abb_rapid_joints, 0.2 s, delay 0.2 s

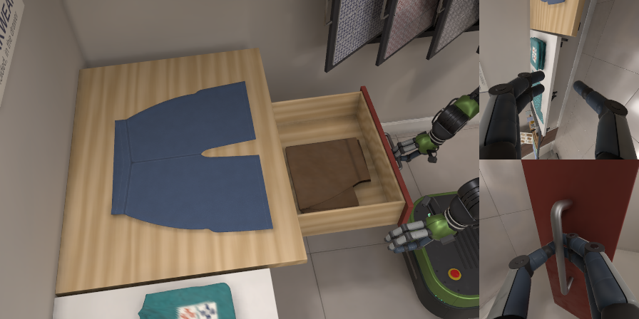R joints -28 -28 100 -12 -54 34, 389 -142 55, 87 0 -49, 49 0 87, 0, tips 0 -4 143, 12 1 145, -12 2 144. L joints 15 0 121 6 -102 -8, 579 319 318, 87 5 -49, -49 -8 -87, 44, tips 0 31 146, 12 -30 147, -12 -30 147. Torso joints 610. Base. Camera 979 869 1453, -3 -61 -79, -99 11 -5
T_ROB_R: MoveAbsJ [-28.3,-28.4,99.9,-12.3,-53.6,34.0], vmax, fine, tool0;
T_ROB_R: g_MoveTo 0.0;
T_ROB_R: Set_thumb [0.0,-4.1,142.9];
T_ROB_R: Set_index [11.5,0.7,144.6];
T_ROB_R: Set_middle [-11.5,1.6,144.1];
T_ROB_L: MoveAbsJ [15.3,0.1,121.5,6.2,-101.8,-7.6], vmax, fine, tool0;
T_ROB_L: g_MoveTo 44.1;
T_ROB_L: Set_thumb [0.0,31.0,145.8];
T_ROB_L: Set_index [11.5,-30.2,146.7];
T_ROB_L: Set_middle [-11.5,-30.2,146.7];
Set_torso [610.3];
Set_base [0.0,0.0,0.0];

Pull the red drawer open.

T_ROB_R: MoveAbsJ [-32.1,-31.1,101.5,-13.8,-53.2,38.6], vmax, fine, tool0;
T_ROB_R: g_MoveTo 0.5;
T_ROB_R: Set_thumb [0.0,14.1,132.6];
T_ROB_R: Set_index [11.5,-13.6,136.8];
T_ROB_R: Set_middle [-11.5,-10.8,137.6];
T_ROB_L: MoveAbsJ [15.4,0.0,121.5,6.2,-101.7,-7.7], vmax, fine, tool0;
T_ROB_L: Set_thumb [0.0,31.3,145.8];
T_ROB_L: Set_index [11.5,-30.1,146.9];
T_ROB_L: Set_middle [-11.5,-30.1,146.9];
Set_base [-0.1,0.1,0.0];
